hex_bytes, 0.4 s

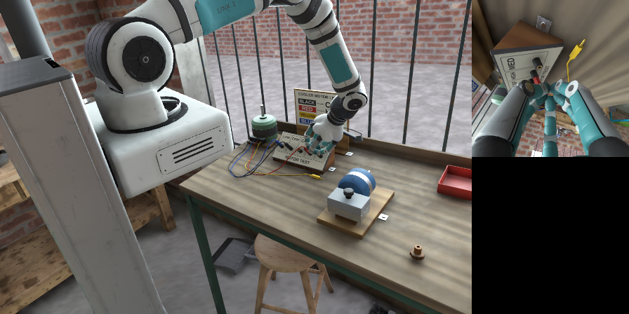R 187 555 1011, -38 83 40, -91 -26 -32, 9, tips 0 -13 147, 12 -4 146, 8 10 147, -7 10 147, -12 -4 147. Base. Camera 663, -7 48 88, 99 15 0

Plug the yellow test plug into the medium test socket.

7FF8297CB855845817F4A800800800800800800800800800800800800800800800800800800
